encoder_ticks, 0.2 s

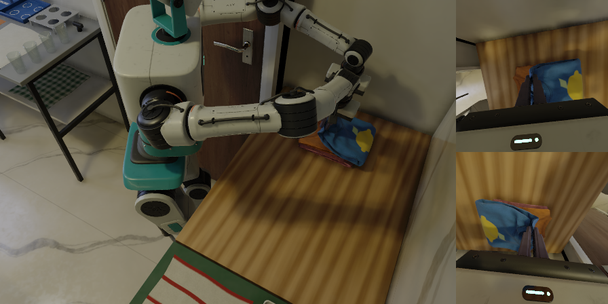R joints 106 14 -121 76 -56 53 169, 542 -3 133, 5 32 -95, -86 50 12, 6. L joints 98 -2 -118 42 107 -85 -80, 602 92 131, 2 21 -98, 86 -50 -9, 7. Torso joints 376. Base. Camera 182 -846 1013, 2 64 -77, 100 -4 -1
3256,2209,676,2913,1408,2655,3976,6,3167,2021,707,2525,3263,1078,1136,7,376,0,0,2048

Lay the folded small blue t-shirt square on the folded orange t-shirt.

3246,2207,676,2918,1409,2649,3978,7,3156,2021,707,2520,3263,1068,1130,8,376,0,0,2048
